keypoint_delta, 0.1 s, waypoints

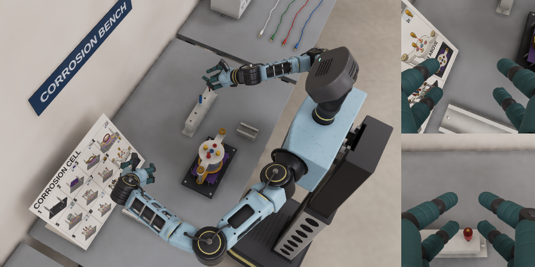R 70 1323 1040, -74 56 38, 46 0 89, 21, tips 19 -18 131, 19 19 131, -19 18 131, -19 -18 131. L -183 1258 574, 8 74 66, 99 0 -13, 59, tips 19 38 131, 19 -38 131, -19 -38 131, -19 37 131. Base. Camera 2329, 2 87 50, 100 -3 0

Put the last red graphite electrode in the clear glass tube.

R502517501496499492498499501t500500500m500500500r500500500 L499500500505501499497501500t500500500i500500500m500499500r500500500 B501499500
